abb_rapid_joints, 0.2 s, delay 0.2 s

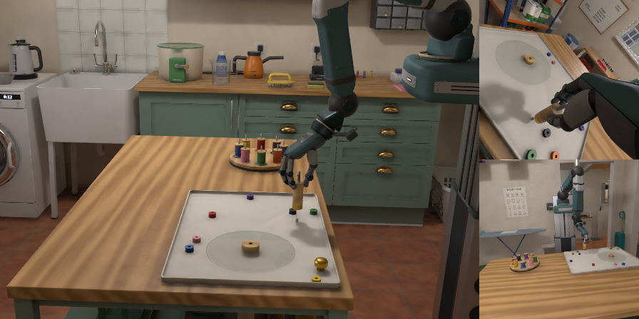R joints -21 59 134 -50 0, 413 149 973, 1 0 -100, 94 35 1, 20, tips 15 29 124, 24 62 126, 7 64 125. Torso joints 911. Base. Camera 399 1516 1469, 12 -94 -31, -99 -13 2
MoveAbsJ [-20.5,59.5,133.6,-50.4,-0.2], vmax, fine, tool0;
g_MoveTo 19.5;
Set_thumb [15.0,28.5,123.9];
Set_index [23.8,62.2,126.0];
Set_middle [6.6,63.9,125.3];
Set_torso [911.2];
Set_base [0.0,0.0,0.0];

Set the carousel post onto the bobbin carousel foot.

MoveAbsJ [-6.2,52.6,137.2,-46.7,0.0], vmax, fine, tool0;
g_MoveTo 3.9;
Set_thumb [16.9,46.0,119.4];
Set_index [22.9,52.7,123.0];
Set_middle [5.5,55.3,122.2];
Set_base [0.1,0.0,0.0];
